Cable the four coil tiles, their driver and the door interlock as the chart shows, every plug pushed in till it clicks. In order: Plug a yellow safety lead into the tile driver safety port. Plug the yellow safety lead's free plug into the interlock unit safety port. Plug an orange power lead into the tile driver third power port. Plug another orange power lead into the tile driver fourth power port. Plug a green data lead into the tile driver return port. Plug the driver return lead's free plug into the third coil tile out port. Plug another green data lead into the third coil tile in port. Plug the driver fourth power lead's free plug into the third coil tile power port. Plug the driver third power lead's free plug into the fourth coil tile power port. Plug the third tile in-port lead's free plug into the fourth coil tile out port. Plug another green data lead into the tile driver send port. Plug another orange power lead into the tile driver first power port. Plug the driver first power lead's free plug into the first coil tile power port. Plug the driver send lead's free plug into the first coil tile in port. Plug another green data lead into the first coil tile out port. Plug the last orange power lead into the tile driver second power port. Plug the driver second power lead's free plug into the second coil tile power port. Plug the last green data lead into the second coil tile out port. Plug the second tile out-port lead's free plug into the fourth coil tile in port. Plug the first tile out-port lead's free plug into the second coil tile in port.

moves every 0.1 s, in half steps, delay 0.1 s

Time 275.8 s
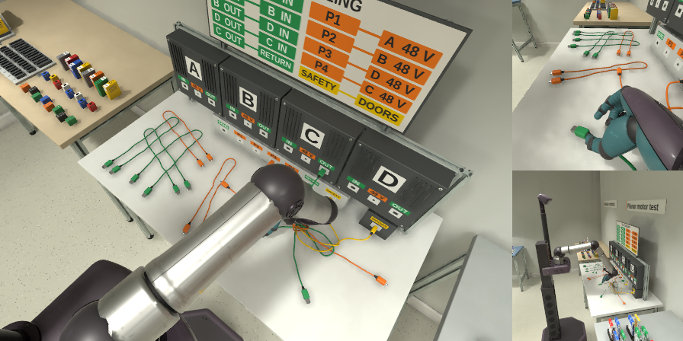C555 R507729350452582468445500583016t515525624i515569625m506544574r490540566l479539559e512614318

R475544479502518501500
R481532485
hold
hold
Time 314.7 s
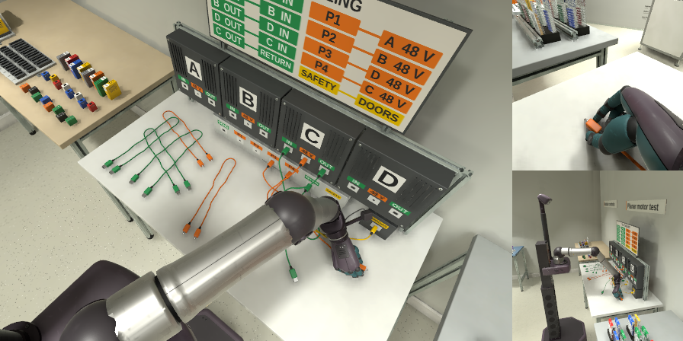C555 R587735324557582498497500400006t516531625i515562626m507543574r490540566l478539559e517627313

Rt499503499i501497499
Rt499510497i501491497m500500499r500501499
Rt500517494i502484494m500500497r500500497l501500497
Rt500521492i503481492
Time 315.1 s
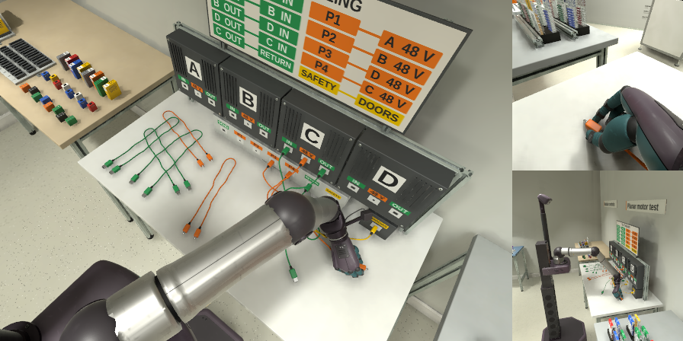C555 R587736324557582498497500400003t517533625i516560625m507544573r490540565l478539558e517627313

Rm500500497r500500497
Rt501520492i504480492m500500497r500500497l501501498
Rt501520493m500500497r500500497l501501498
Rm500500497r500500497l500500498
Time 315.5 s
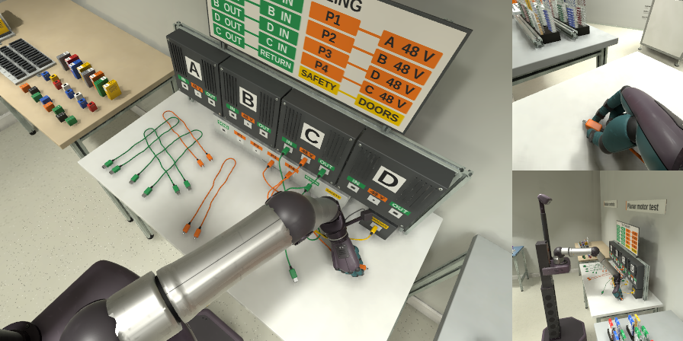C555 R587736324557582498497500400002t517535624i518560625m507544569r490540561l479540555e517627313

Rm500500497r500500497l500500498
hold
Rm500500497r500501498l500501498
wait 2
Rt502519493m500501498r499501499l500501499
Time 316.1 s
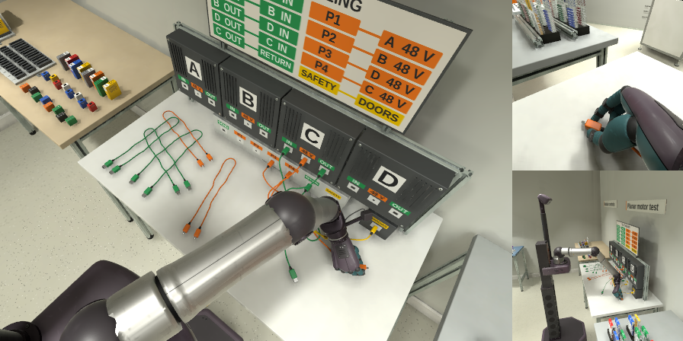C555 R587736324557582498497500400002t517535624i519560626m507544564r490541557l478541552e517627313

hold
hold
Rt503519493r500501499
hold
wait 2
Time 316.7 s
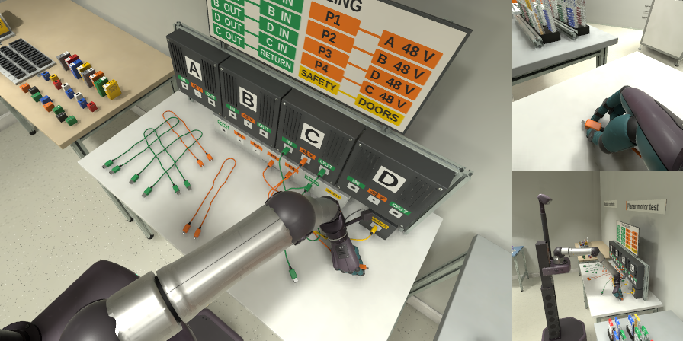C555 R587736324557582498497500400002t517535624i519559626m507545563r490542556l478542551e517627313

hold
R499474498
R499448498t504520493r500501500
R500424500t504517494i499483493
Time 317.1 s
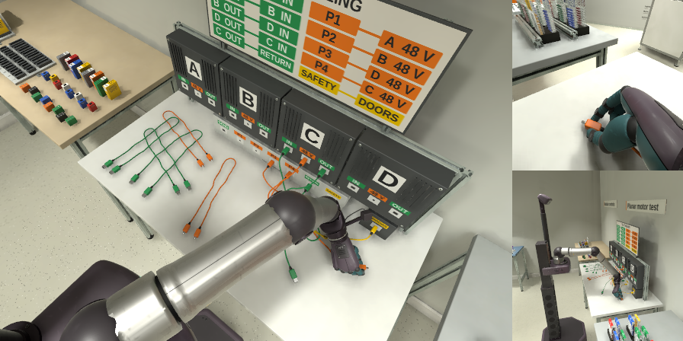C555 R587733324557582498497500400002t517535624i519560626m507545563r490542556l478542551e517624313

R498420499t504510497i498488496r500501499
R498440499t503508498i499490497
R499464498t501509498i501491498
hold
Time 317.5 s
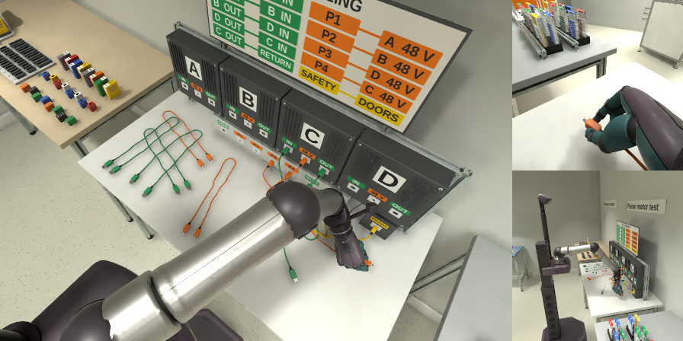C555 R587723324557582498497500400003t519534625i515560626m507545563r490543556l478542551e516615312

hold
hold
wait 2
Rt500508497i502489496 B500499500
B500491500
